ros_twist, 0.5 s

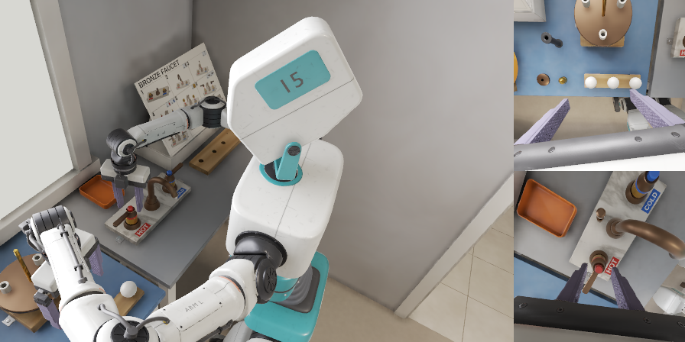R 506 -16 118, -1 0 -100, -98 -19 1, 50. L 404 338 231, 0 0 -100, 0 -100 0, 128. Base. Camera -2 649 1087, 14 -71 -69, -94 -32 14

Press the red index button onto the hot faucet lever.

right_twist: {linear: {x: -0.128, y: 0.057, z: 0.139}, angular: {x: 0.00, y: 0.00, z: 0.00}}
right_gripper: {position: 0.050}
left_twist: {linear: {x: 0.000, y: 0.000, z: 0.000}, angular: {x: 0.00, y: 0.00, z: 0.00}}
left_gripper: {position: 0.128}
cmd_vel: {linear: {x: 0.000, y: 0.000}, angular: {z: 0.000}}
